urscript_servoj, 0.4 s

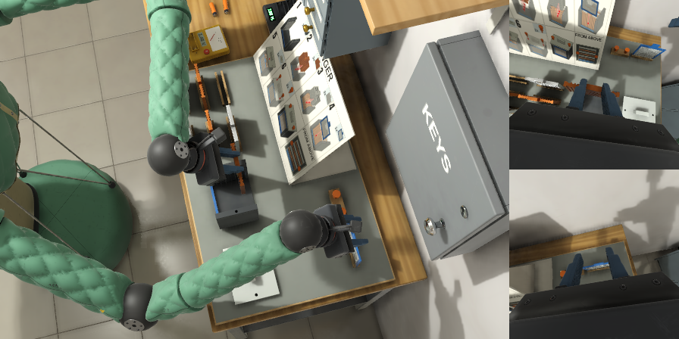R joints 51 27 -15 85 -147 85 5, 1027 -385 208, 69 9 -72, 13 -99 0, 43. L joints 95 8 -88 101 -126 101 95, 761 -196 248, 64 13 -76, 13 -99 -7, 27. Torso joints 663. Camera 796 -669 1499, 1 34 -94, 99 -11 -3
servoj([0.8914, 0.4702, -0.2598, 1.4906, -2.5694, 1.4755, 0.0937]) # right
rq_move(156) # right
servoj([1.6515, 0.1383, -1.5397, 1.7708, -2.1935, 1.7640, 1.6610]) # left
rq_move(191) # left
set_torso([0.663])

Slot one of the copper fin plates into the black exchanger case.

servoj([0.8939, 0.4691, -0.2614, 1.4914, -2.5705, 1.4782, 0.0947]) # right
servoj([1.6494, 0.0918, -1.5458, 1.7233, -2.1977, 1.7546, 1.6563]) # left
rq_move(208) # left
set_torso([0.662])
